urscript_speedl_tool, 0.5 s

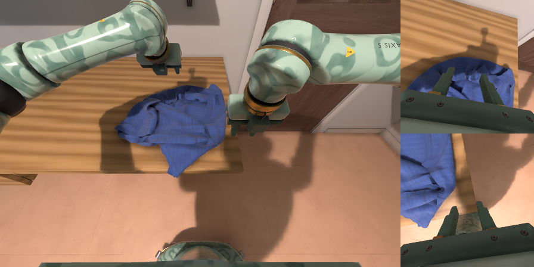R 114 309 229, 1 99 16, 100 -1 0, 38. L -109 271 457, -1 78 63, 100 1 0, 53. Base. Head 0 54. Camera 1194, 0 81 58, 100 0 0

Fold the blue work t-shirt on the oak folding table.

speedl(in_tool([-0.022, -0.125, 0.047, 0.00, -0.05, 0.00]), a=5) # right
rq_move(166) # right
speedl(in_tool([0.019, 0.160, 0.108, -0.01, 0.03, -0.01]), a=5) # left
rq_move(132) # left
set_base([0.000, 0.000, 0.000])
set_head([0.00, 0.00])
